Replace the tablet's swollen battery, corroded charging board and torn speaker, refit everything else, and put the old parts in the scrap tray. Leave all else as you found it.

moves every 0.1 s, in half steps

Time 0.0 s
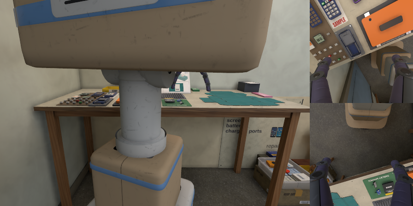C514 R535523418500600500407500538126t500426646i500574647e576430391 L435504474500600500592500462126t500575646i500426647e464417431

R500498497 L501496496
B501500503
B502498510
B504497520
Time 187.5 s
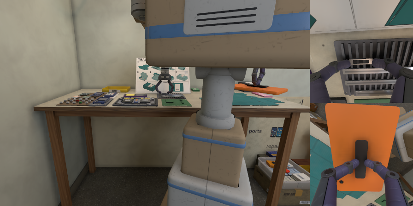C514 R620521443500600500421500439010t500487644i500514645e659424416 L515553534500600500600500501041t500529630i500471631e499460485

L497492494
L499490493
L499488493
L499488493
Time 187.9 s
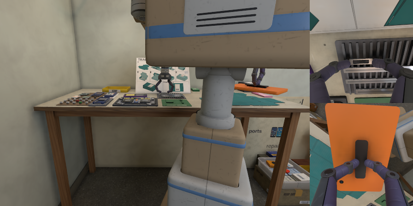C514 R620521443500600500421500439010t500487644i500514645e659424416 L515551534500600500600500501041t500529630i500471631e498459486

L499484493
L499478493500498500500
L497472489500484500500
L495468480500470500500
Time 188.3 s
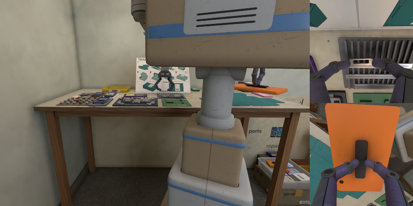C514 R620521443500600500421500439010t500487644i500514645e659424416 L515547533500600500600500509041t500529630i500471631e495456486

L488470467500462500500
L482478456500462500500
L479484450500462500500
L479488450500462500500
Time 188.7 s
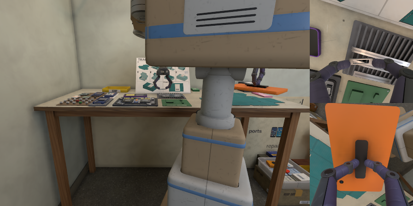C514 R620521443500600500421500439010t500487644i500514645e659424416 L511543525500600501593500537041t500529630i500471631e480452487

L482494450499462501500e458492494
L481496449497462500500e460490494
L481496449499462499500e458496491
L481496449499462499500
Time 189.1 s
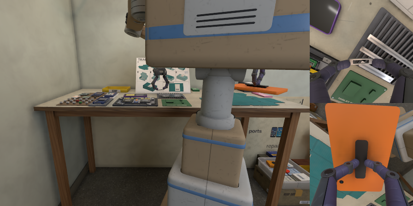C514 R620521443500600500421500439010t500487644i500514645e659424416 L507543516500600501581500559041t500529630i500471631e469451485

L481498449499462501500
L481498449499462501500
L482498450500462500500
L482496450500462500500e473494490
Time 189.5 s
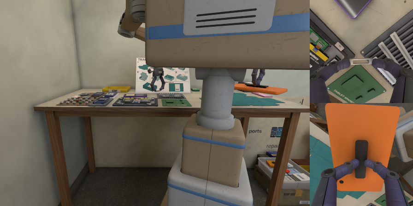C514 R620521443500600500421500439010t500487644i500514645e659424416 L503543505500600501561500579041t500529630i500471631e460452482

L481496449499462499500e472488488
L482498450499462499500e475496488
L481500449499462501500e472506486
L481500452499464501500e476508487
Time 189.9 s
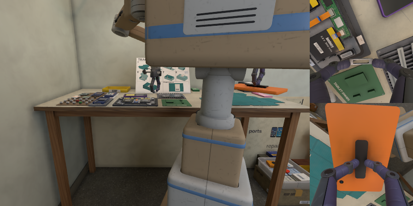C514 R620521443500600500421500439010t500487644i500514645e659424416 L498543494500600500533500594041t500529630i500471631e453451479

L481504455500464500500
L483508457500462500500
L489512469500462500500
L495514480500464500500
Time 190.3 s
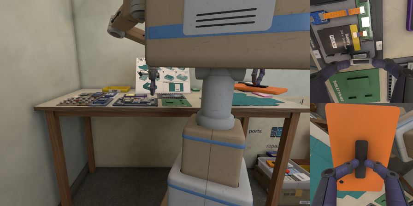C514 R620521443500600500421500439010t500487644i500514645e659424416 L495546486500600501506499600041t500529630i500471631e449453476

L499516487497478500500
L500514494
L500508497500500500500
hold
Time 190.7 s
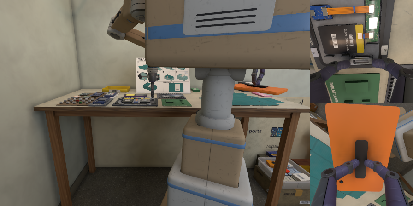C514 R620521443500600500421500439010t500487644i500514645e659424416 L494549485500600500499500600041t500529630i500471631e449455476

hold
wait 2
L503496500
L504496501
L504498501
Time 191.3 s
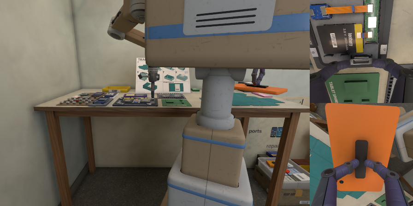C514 R620521443500600500421500439010t500487644i500514645e659424416 L495549486500600500500500600041t500529630i500471631e449455476

hold
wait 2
L500498497
L500502497
L501504499
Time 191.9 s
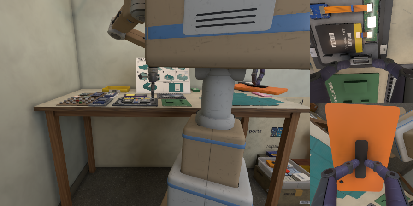C514 R620521443500600500421500439010t500487644i500514645e659424416 L495549486500600500500500600041t500529630i500471631e449455476

L501504499
L500506497
L500508497
L500512497
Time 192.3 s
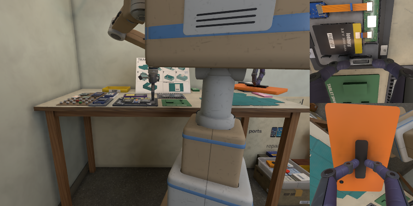C514 R620521443500600500421500439010t500487644i500514645e659424416 L495551486500600500500500600041t500528630i500471630e449456476

L500514497
L499514496
Lt500492498i500513497
L497510497
hold
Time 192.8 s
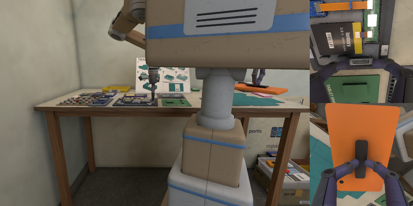C514 R620521443500600500421500439010t500487644i500514645e659424416 L495552486500600500500500600042t500529629i500470628e450456476

Lt500494499i500509499
L497504497t500498500i500504500
L497498497t500501500i500499500
L497496497t500502500i500499501
L497492497
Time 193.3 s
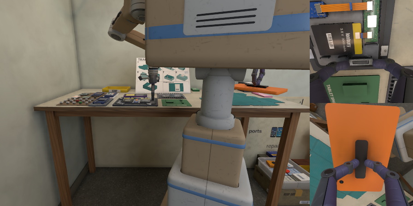C514 R620521443500600500421500439010t500487644i500514645e659424416 L495551486500600500499500600044t500530629i500470629e449456476

L500486497
L503482497t500502500
L503486497t500502501
Li500499501
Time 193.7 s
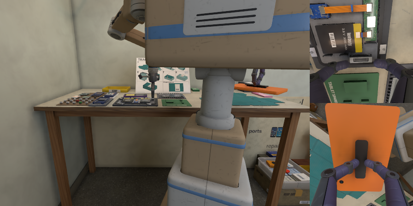C514 R620521443500600500421500439010t500487644i500514645e659424416 L495549486500600500500500600046t500532629i500469629e449455476

hold
L500498497
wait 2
L508484509t500489500i500512500
L517472523
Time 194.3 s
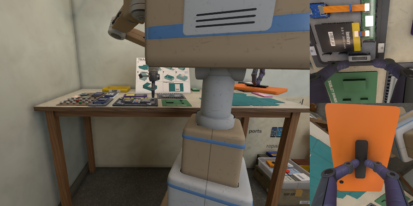C514 R620521443500600500421500439010t500487644i500514645e659424416 L496547488500600500500500600036t500526630i500474631e449455476

L532470544t500487500i500512500
L545476563t500501499i500501499
L554482578t500499498i500504497e573490535
L559490585t500501500i500503500e583490533
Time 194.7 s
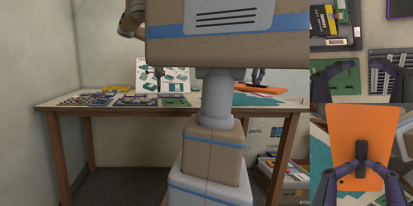C514 R620521443500600500421500439010t500487644i500514645e659424416 L506543503500600499500501600024t500521629i500481629e460452482

L560494587503498500500t500497501e592492531
L559498583t500496501e600490525
L554502581t500497499i500504499e609494519
L547510574t500498500i500501500
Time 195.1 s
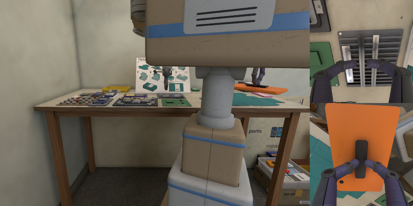C514 R620521443500600500421500439010t500487644i500514645e659424417 L518544521500600499499501600017t500518629i500484630e480450487

L536516554t500498499i500505498
L524518533t500501501i500499501
L510516513t500500501
L501510501
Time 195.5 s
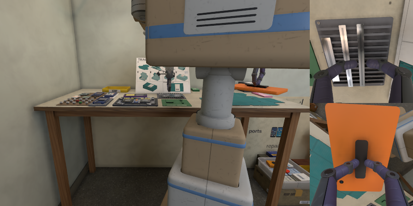C514 R620521443500600500421500439010t500487644i500514645e659424416 L522548528500600500499500600016t500517630i500484630e495454487

L499504496
L499500496
hold
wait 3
L497496494
